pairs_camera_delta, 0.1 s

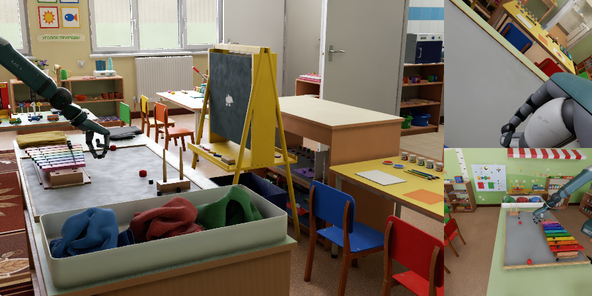R -433 23 1727, 1 97 25, 95 -9 30, 3, tips 16 34 124, 16 59 125, 7 44 66. Base. Camera 534, 0 -97 -25

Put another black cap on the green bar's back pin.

position x=-46 y=-20 z=+32 rotation rx=-0.2 ry=-5.0 rz=-0.9 grip=-3 thumb thumb_x=+0 thumb_y=+8 thumb_z=-3 index index_x=+1 index_y=-8 index_z=-3 middle middle_x=+0 middle_y=+0 middle_z=-2 | base forward=+0 left=+0 turn_left=+0.0
